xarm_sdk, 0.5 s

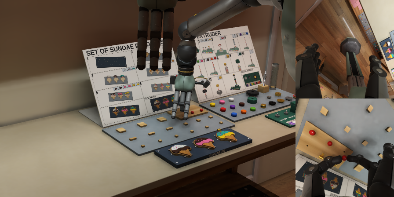R 343 -659 44, 0 3 -100, 19 98 3, 10, tips 0 -15 129, 23 96 134, 0 12 130, -23 95 135. L 449 185 507, 0 0 -100, 0 -100 0, 126, tips 0 76 145, 23 -74 147, 0 -74 147, -23 -74 147. Base. Camera 434 1120 765, 3 -93 -36, -100 -4 4
right.set_servo_cartesian([343.3, -658.5, 44.1, 178.3, -0.5, 169.2])
right.set_gripper_position(67)
right.move_thumb(0.0, -15.4, 128.5)
right.move_index(23.0, 96.4, 134.2)
right.move_middle(0.0, 12.2, 130.4)
right.move_ring(-23.0, 95.4, 135.3)
left.set_servo_cartesian([449.1, 184.9, 507.2, -179.9, 0.1, 0.1])
left.set_gripper_position(850)
left.move_thumb(0.0, 75.7, 144.9)
left.move_index(23.0, -74.0, 146.6)
left.move_middle(0.0, -74.0, 146.6)
left.move_ring(-23.0, -74.0, 146.6)
base.move(0.0, 0.0, 0.0)

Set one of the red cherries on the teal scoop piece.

right.set_servo_cartesian([292.2, -606.0, 53.8, 178.8, -0.5, 169.3])
right.set_gripper_position(56)
right.move_thumb(0.0, -14.5, 128.3)
right.move_index(23.0, 96.3, 134.3)
right.move_middle(0.0, 11.1, 129.7)
right.move_ring(-23.0, 100.0, 131.4)
left.set_servo_cartesian([448.9, 185.1, 507.2, -180.0, 0.1, 0.1])
